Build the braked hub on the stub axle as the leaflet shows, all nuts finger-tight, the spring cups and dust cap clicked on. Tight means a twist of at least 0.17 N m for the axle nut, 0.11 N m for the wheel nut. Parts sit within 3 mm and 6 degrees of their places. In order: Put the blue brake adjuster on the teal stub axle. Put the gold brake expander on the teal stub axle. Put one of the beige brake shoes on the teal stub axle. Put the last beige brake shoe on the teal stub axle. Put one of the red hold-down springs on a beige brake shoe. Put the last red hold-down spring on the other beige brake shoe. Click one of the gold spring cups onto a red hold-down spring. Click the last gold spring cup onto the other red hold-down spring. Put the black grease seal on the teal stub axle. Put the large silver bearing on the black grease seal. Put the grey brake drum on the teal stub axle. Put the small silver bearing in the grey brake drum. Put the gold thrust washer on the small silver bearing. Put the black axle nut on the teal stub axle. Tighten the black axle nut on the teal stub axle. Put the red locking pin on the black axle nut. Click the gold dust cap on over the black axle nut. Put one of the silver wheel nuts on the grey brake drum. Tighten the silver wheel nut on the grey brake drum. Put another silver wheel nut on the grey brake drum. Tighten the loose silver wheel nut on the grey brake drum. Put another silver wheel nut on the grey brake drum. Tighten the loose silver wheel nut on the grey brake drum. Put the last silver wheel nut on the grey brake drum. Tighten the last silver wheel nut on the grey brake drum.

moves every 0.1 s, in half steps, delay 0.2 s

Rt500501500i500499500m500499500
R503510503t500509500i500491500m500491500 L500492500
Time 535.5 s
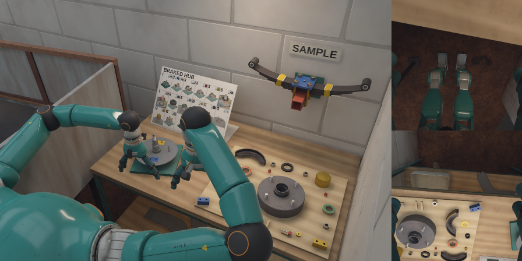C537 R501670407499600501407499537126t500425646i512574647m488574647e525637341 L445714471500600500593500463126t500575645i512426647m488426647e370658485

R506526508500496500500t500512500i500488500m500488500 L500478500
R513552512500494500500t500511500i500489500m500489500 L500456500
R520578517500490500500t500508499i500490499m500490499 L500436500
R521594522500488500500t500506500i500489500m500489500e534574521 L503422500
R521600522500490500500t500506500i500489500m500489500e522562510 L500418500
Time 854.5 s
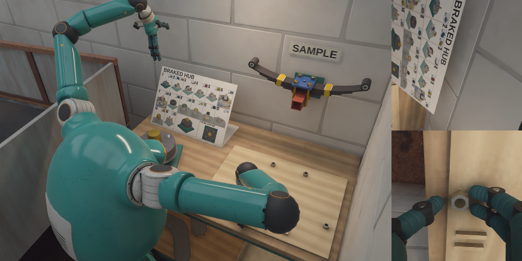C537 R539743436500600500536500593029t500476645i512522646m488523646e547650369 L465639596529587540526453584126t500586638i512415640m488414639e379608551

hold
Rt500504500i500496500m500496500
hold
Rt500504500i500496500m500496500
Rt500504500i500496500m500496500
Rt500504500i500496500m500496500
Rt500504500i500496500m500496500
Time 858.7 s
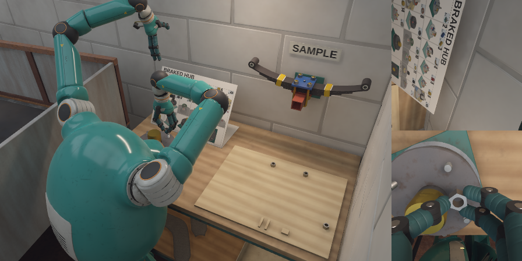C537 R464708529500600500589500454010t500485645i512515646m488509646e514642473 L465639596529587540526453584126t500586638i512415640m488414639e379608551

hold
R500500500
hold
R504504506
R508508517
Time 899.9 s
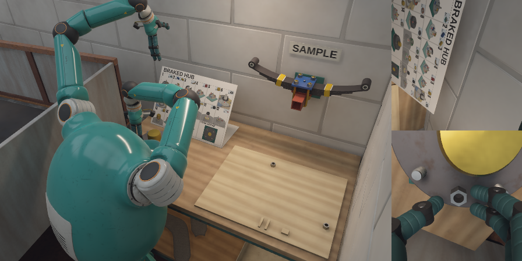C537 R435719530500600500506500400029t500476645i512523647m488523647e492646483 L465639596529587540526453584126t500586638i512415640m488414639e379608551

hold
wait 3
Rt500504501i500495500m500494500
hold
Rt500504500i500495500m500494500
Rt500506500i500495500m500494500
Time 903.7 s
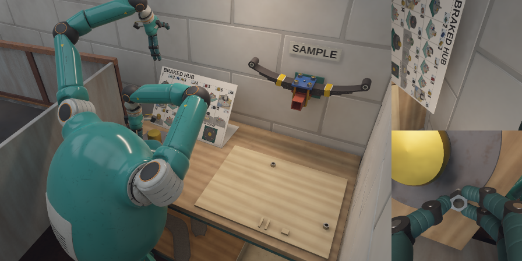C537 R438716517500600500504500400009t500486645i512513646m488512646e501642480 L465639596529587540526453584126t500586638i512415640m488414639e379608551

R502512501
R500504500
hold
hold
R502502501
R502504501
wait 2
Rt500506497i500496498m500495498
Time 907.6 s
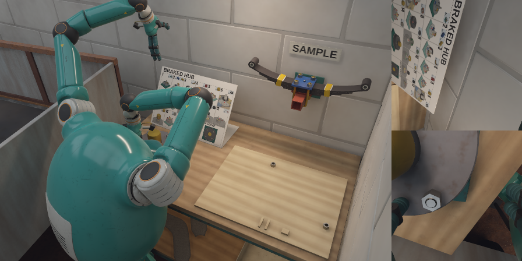C537 R437720509500600500504500400110t500436646i512562647m488563646e503642479 L465639596529587540526453584126t500586638i512415640m488414639e379608551

hold
hold
hold
R492500498
R485500493
R486498478
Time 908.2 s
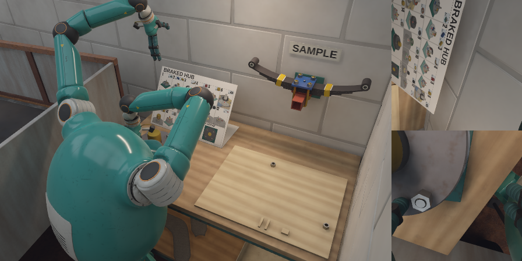C537 R437720507500600500504500400110t500436646i512562647m488563646e503642479 L465639596529587540526453584126t500586638i512415640m488414639e379608551

R492498465
R503500479
R515500500
R525502507
R533502504t500501500
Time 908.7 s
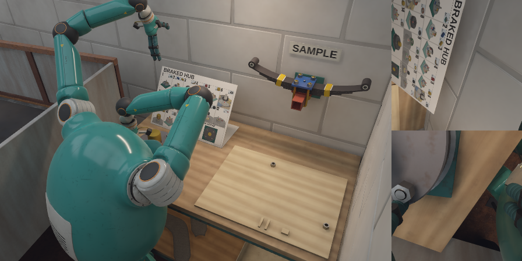C537 R434720502500600500504500400110t500435646i512562647m488563646e503641479 L465639596529587540526453584126t500586638i512415640m488414639e379608551

R535500496t500503500
R529500494t500506501
R509500509t500507501
R489500528500502500500t500507501
R469500523
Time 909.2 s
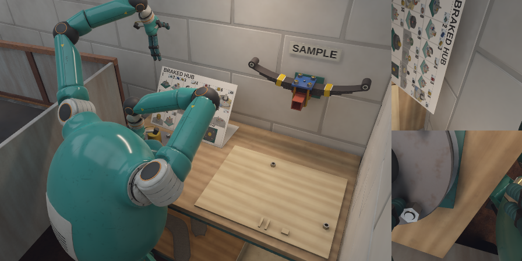C537 R441720503500600500504500400112t500433645i512562647m488563646e508641476 L465639596529587540526453584126t500586638i512415640m488414639e379608551

R461500504t500500501
R471500478t500498500
R486500463
R503500479
R515500500
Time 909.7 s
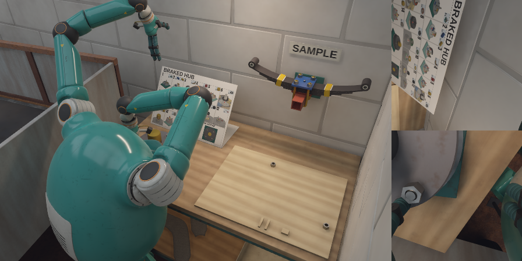C537 R434720504500600500504500400109t500437646i512562647m488563646e502641479 L465639596529587540526453584126t500586638i512415640m488414639e379608551

R527502508
R535502505
R535500496
R529500494
R511500509t500507502
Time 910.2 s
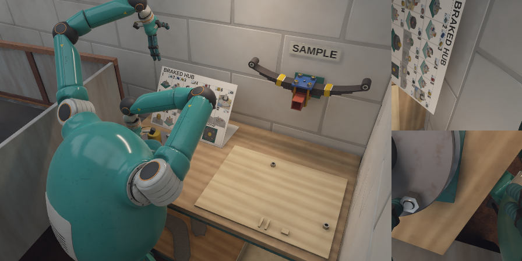C537 R438720504499600500504500400114t500431644i512563647m488563646e506641477 L465639596529587540526453584126t500586638i512415640m488414639e379608551

R491500529t500507502
R469500523
R461500504t500499500
R470500479
R486500463
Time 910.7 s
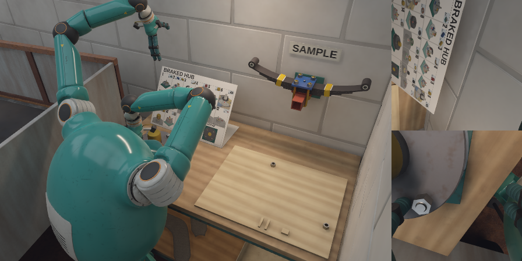C537 R437720507500600500504500400107t500438646i512563647m488563646e505642478 L465639596529587540526453584126t500586638i512415640m488414639e379608551

R504500478
R515500500
R527500508
R535500505
R535500496
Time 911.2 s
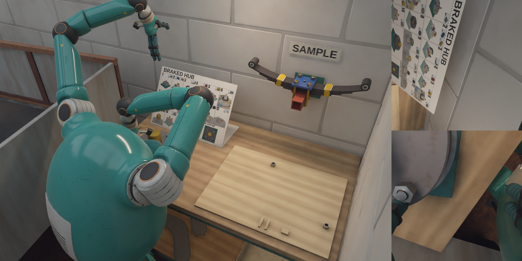C537 R435720503499600500505500400111t500434645i512563647m488563646e504641478 L465639596529587540526453584126t500586638i512415640m488414639e379608551

R528500493t500505501
R511502509t500507501
R491502529t500507501
R471500524
R461498504t500499500
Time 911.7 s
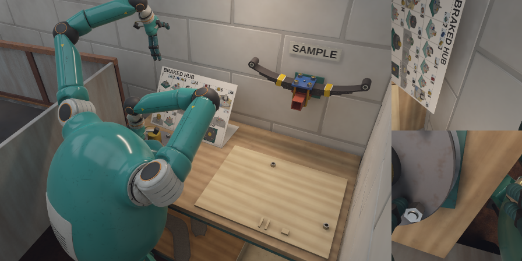C537 R441720505500600500504500400109t500436645i512563647m488563646e508641476 L465639596529587540526453584126t500586638i512415640m488414639e379608551

R470500479
R485500465
R504500478
R515500500
R525502507
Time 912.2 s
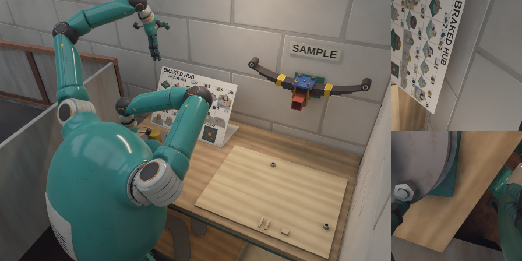C537 R434720502500600500504500400110t500436645i512563647m488563646e502641479 L465639596529587540526453584126t500586638i512415640m488414639e379608551

R535500505
R535500496
R528500493t500505501
R508500510t500506502
R491500529t500507502
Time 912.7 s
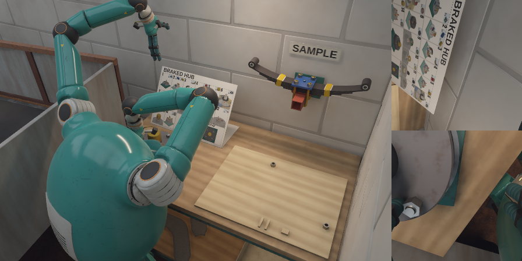C537 R440720503500600500504500400114t500432644i512563647m488563646e507641477 L465639596529587540526453584126t500586638i512415640m488414639e379608551

R471500524t500504501
R461500504t500499500
R468500479
R485500465
R504500478
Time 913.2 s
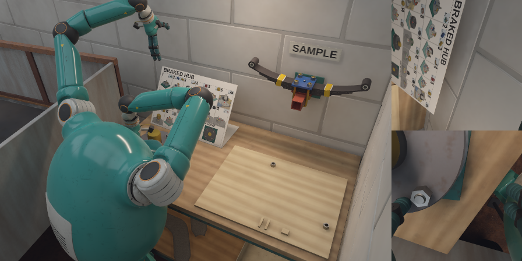C537 R435720506500600500504500400108t500437646i512563647m488563646e503642479 L465639596529587540526453584126t500586638i512415640m488414639e379608551

R515500500
R526502510
R535502505e521494488
R533500495t500502500
R528500493t500504500
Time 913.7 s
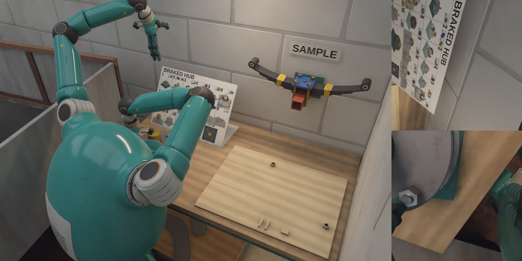C537 R437720503499600500504500400112t500433645i512563647m488563646e505641478 L465639596529587540526453584126t500586638i512415640m488414639e379608551

R509502509t500506501
R494500528t500506501
R491500524
R497500512t500500501
R501500503t500499500
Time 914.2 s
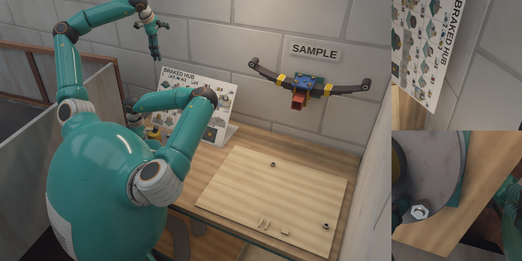C537 R440720506500600500504500400109t500437645i512563647m488563646e507641477 L465639596529587540526453584126t500586638i512415640m488414639e379608551

hold
R498500499
R478500499t500499500
R463500494
R469500477
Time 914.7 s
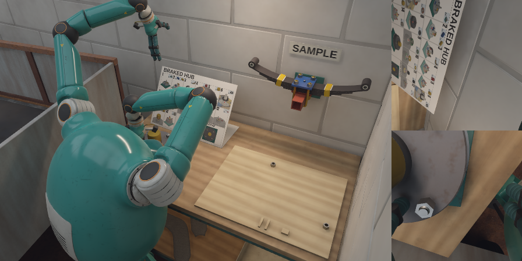C537 R439720507500600500503500400109t500437646i512563647m488563646e506641477 L465639596529587540526453584126t500586638i512415640m488414639e379608551

R485500465
R504500478
R515500500
R524500509t500501500
R532500506
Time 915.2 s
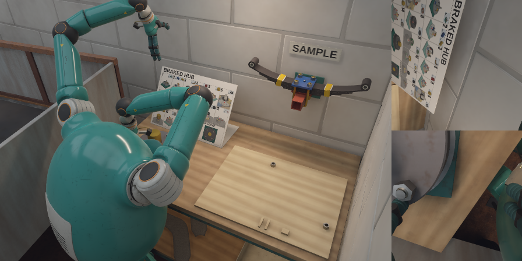C537 R434720502499600500504500400111t500435646i512563647m488563646e503640478 L465639596529587540526453584126t500586638i512415640m488414639e379608551

R533500495
R526500492t500504501
R508502510t500506501
R491502529
R472500522
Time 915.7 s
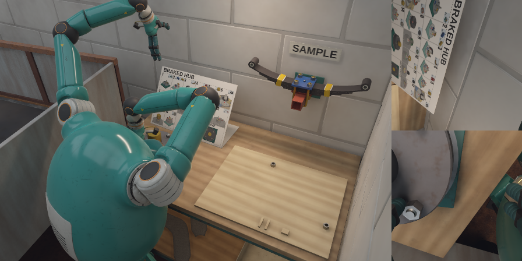C537 R441720503500600500504500400112t500433645i512563647m488563646e508640476 L465639596529587540526453584126t500586638i512415640m488414639e379608551

R461500504t500499500
R470500479
R485500465
R504500478
R515500500
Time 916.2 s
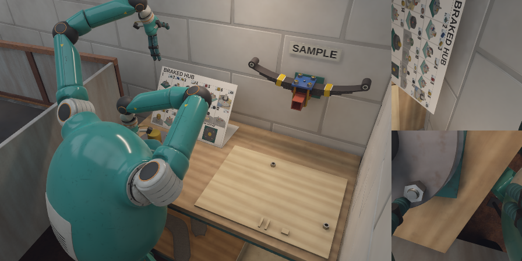C537 R434720504500600500504500400109t500436646i512563647m488563646e502641479 L465639596529587540526453584126t500586638i512415640m488414639e379608551

R524500509
R531500505
R533500495
R528500493t500504501
R508502510t500506501
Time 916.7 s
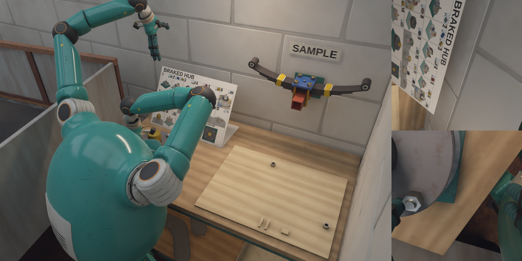C537 R439720503500600500504500400113t500432645i512563647m488563646e506641477 L465639596529587540526453584126t500586638i512415640m488414639e379608551

R491502529
R472500522t500503501
R461500504t500499500
R468500479
R485500465
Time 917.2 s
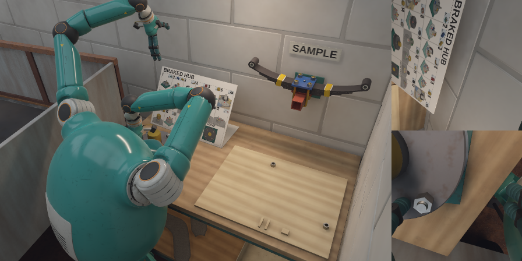C537 R437720507500600500504500400108t500438646i512563647m488563646e505641478 L465639596529587540526453584126t500586638i512415640m488414639e379608551

R504498478
R515500500
R524500509
R531500505
R533500495
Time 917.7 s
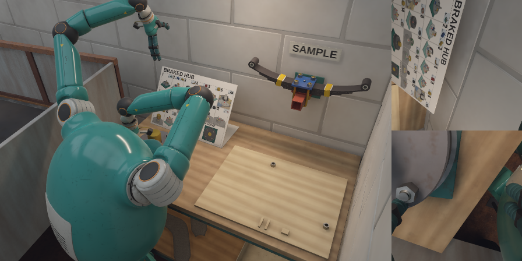C537 R436720503500600500504500400111t500435645i512563647m488563646e503641478 L465639596529587540526453584126t500586638i512415640m488414639e379608551

R528502493t500504501
R508502510t500506501
R491500529t500506502
R471500524
R461500504t500499500
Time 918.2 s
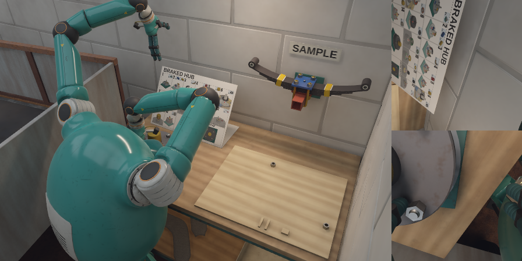C537 R441720505500600500504500400110t500436645i512563647m488563646e508641476 L465639596529587540526453584126t500586638i512415640m488414639e379608551

R468500479
R485500465
R504500478
R515500500
R524500509
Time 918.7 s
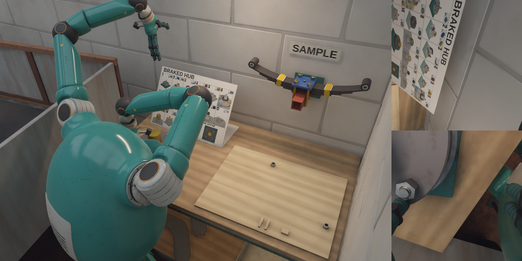C537 R434720502500600500504500400110t500436646i512563647m488563646e502641479 L465639596529587540526453584126t500586638i512415640m488414639e379608551

R531500505
R533500495
R528500493t500504501
R508500510
R489502528t500506501
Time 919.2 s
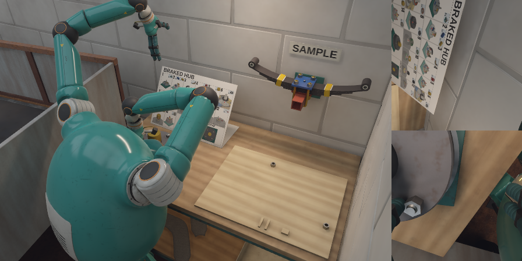C537 R440720503500600500504500400114t500432645i512563647m488563646e507641476 L465639596529587540526453584126t500586638i512415640m488414639e379608551

R471502524t500503500
R461500504t500499500
R468498479
R485500465
R504500478
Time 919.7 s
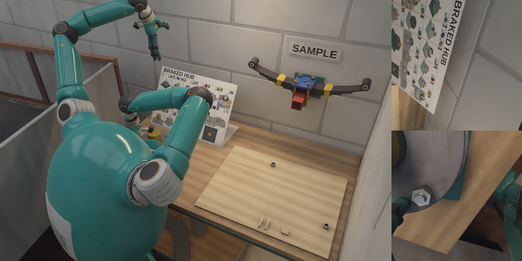C537 R435720506500600500504500400109t500437646i512563647m488563646e503642479 L465639596529587540526453584126t500586638i512415640m488414639e379608551

R515500500
R524500509
R531500505t500501500
R530500496t500502500
R526500492t500504501
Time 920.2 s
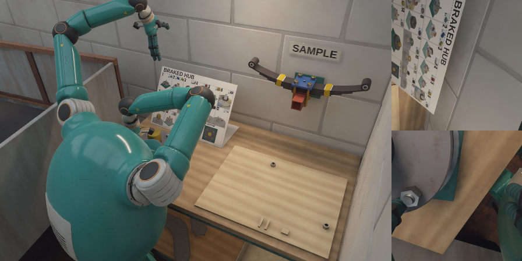C537 R437720503500600500504500400112t500433645i512563647m488563646e505641478 L465639596529587540526453584126t500586638i512415640m488414639e379608551

R508500510t500505501
R496500529t500506501
R491502524
Rt500499500
R499500502
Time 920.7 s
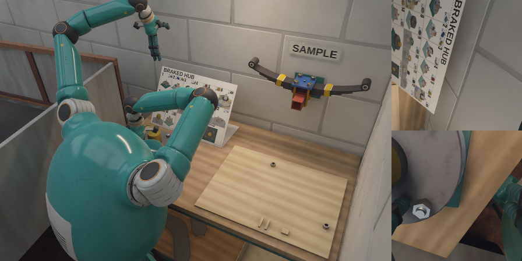C537 R440720507500600500504500400108t500437645i512563647m488563646e507641477 L465639596529587540526453584126t500586638i512415640m488414639e379608551

hold
hold
hold
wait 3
R482500496
R465498490
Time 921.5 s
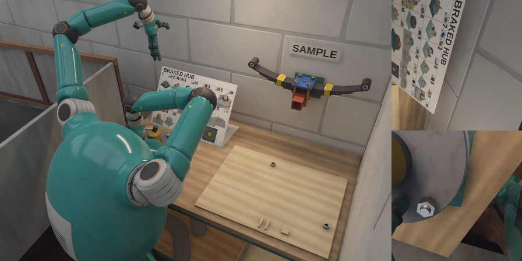C537 R440720507500600500504500400110t500436646i512563647m488563646e506642477 L465639596529587540526453584126t500586638i512415640m488414639e379608551

R470498475
R486500463
R504500478
R515500500
R525502507
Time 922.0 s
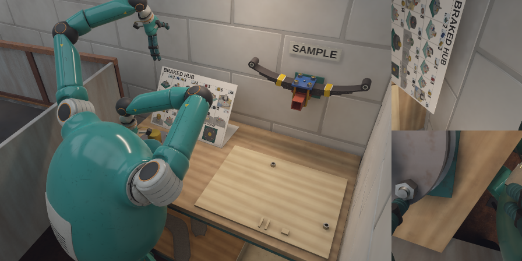C537 R434720501500600500504500400111t500435645i512563647m488563646e503641478 L465639596529587540526453584126t500586638i512415640m488414639e379608551

R533502504t500503500
R535500496t500504501
R528500493t500506501
R511500509t500508502
R491500529
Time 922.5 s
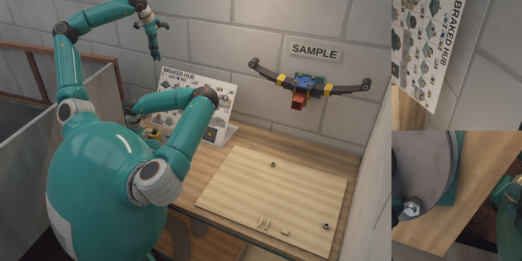C537 R441720503500600500504500400114t500431644i512563647m488563646e508641476 L465639596529587540526453584126t500586638i512415640m488414639e379608551

R469500523
R459500503t500499500
R470500479
R485500465
R503500479t500499500
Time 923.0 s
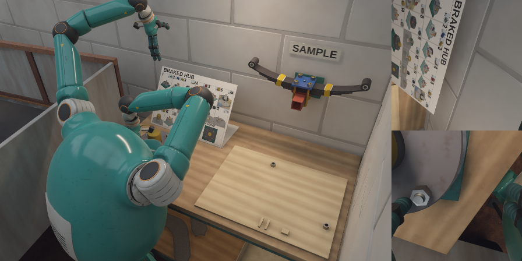C537 R435720505500600500504500400108t500438646i512563647m488563646e503641478 L465639596529587540526453584126t500586638i512415640m488414639e379608551

R517500501t500499500
R527502508
R533502504
R535500496t500503500
R528500493t500505501
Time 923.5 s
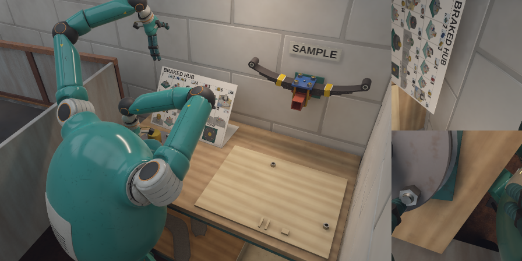C537 R437720503499600500505500400113t500432645i512563647m488563646e505641477 L465639596529587540526453584126t500586638i512415640m488414639e379608551

R510500511t500507501
R489500528t500507501
R469500523t500504501
R461500504t500499500
R471500478
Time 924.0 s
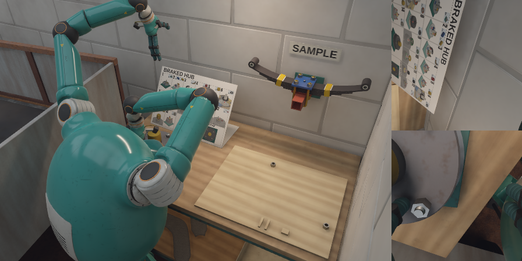C537 R440720506500600500503500400108t500438645i512563647m488563646e507641477 L465639596529587540526453584126t500586638i512415640m488414639e379608551

R486500463
R503500479
R515500500
R527500508
R535500505
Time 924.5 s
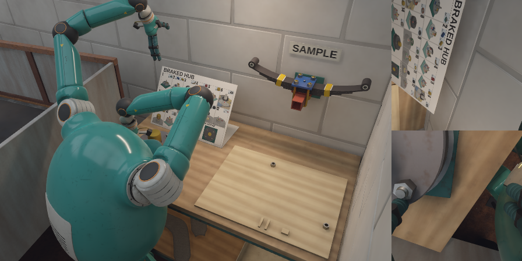C537 R435720501499600500504500400110t500435645i512563647m488563646e503641478 L465639596529587540526453584126t500586638i512415640m488414639e379608551

R537502497t500503501
R529502494t500506502
R511502509t500508502
R493500530t500507502
R490500526t500504501
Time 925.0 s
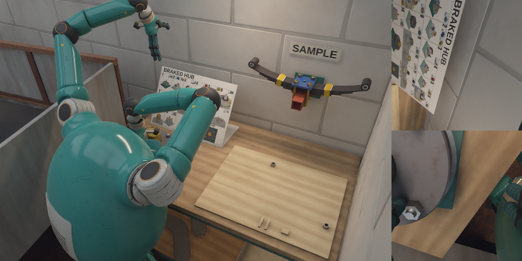C537 R442720502499600500504500400112t500433645i512563647m488563646e509641476 L465639596529587540526453584126t500586638i512415640m488414639e379608551

Rt500499500
hold
hold
hold
R496500514500494500500t500503499i500496500m500495500
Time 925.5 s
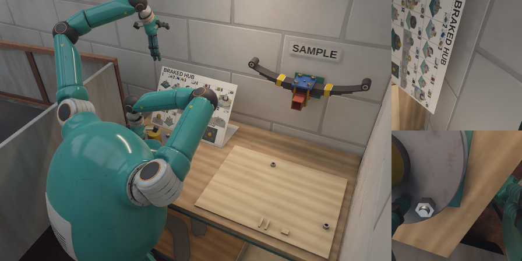C537 R440720506500600500504500400109t500437646i512563647m488563646e507642477 L465639596529587540526453584126t500586638i512415640m488414639e379608551

R494500523500486500500t500511499i500488500m500487500
R492502527500480500500t500511500i500488500m500487500
R492502527500474500500t500509500i500488500m500487500
R492500527500470500500t500505500i500488500m500487500
R492500527500466500500t500504500i500488500m500487500
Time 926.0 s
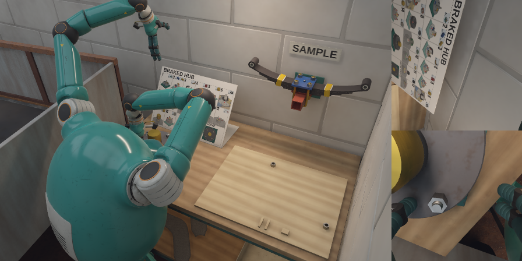C537 R439720511500600500515500401088t500447645i512552647m488551646e505643478 L465639596529587540526453584126t500586638i512415640m488414639e379608551

R493500521500462500500t500505500i500488500m500488500
R497502512500462500500t500508500i500488500m500488500
R500500504500476500500t500509500i500488500m500488500
R500500500500492500500t500509500i500488500m500488500
R500500500t500511500i500490500m500495500
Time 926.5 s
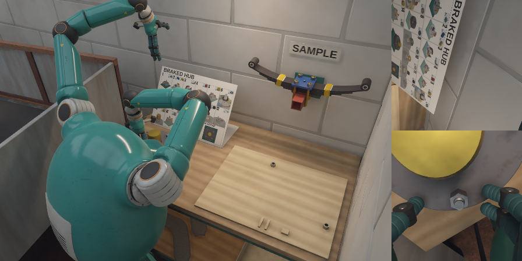C537 R437721516500600500546500411062t500455646i512535647m488533646e501646480 L465639596529587540526453584126t500586638i512415640m488414639e379608551

Rt500512500i500495500m500495500
Rt500512500i500496500m500497500
Rt500502500m500498500
Rt500511497i500488497m500489498
R500500500500502500500t500505500i500495500m500496500
